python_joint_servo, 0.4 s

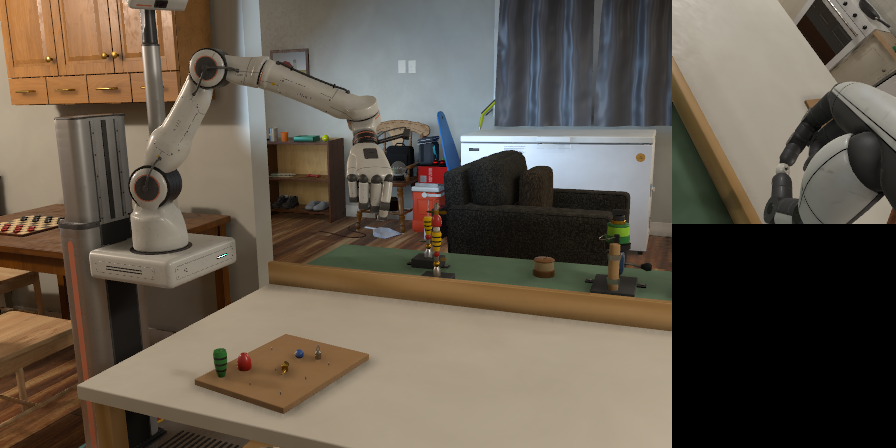R joints -20 25 89 -63 76 73, 691 94 190, -1 -2 -100, 55 -83 1, 2, tips 24 49 154, 26 82 157, 9 63 95, -14 60 84, -31 57 76. Torso joints 522. Base. Camera 1377 -1389 535, -47 86 -21, 88 47 -3
arm.servo_j([-0.351, 0.430, 1.550, -1.098, 1.325, 1.274])
arm.gripper.move(0.002)
arm.move_thumb(0.024, 0.049, 0.154)
arm.move_index(0.026, 0.082, 0.157)
arm.move_middle(0.009, 0.063, 0.095)
arm.move_ring(-0.014, 0.060, 0.084)
arm.move_little(-0.031, 0.057, 0.076)
torso.move(0.522)
base.move(0.000, 0.000, 0.000)

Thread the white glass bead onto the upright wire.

arm.servo_j([-0.485, 0.472, 1.432, -1.086, 1.376, 1.188])
arm.gripper.move(0.000)
arm.move_thumb(0.024, 0.052, 0.153)
arm.move_index(0.026, 0.079, 0.155)
arm.move_little(-0.030, 0.057, 0.076)
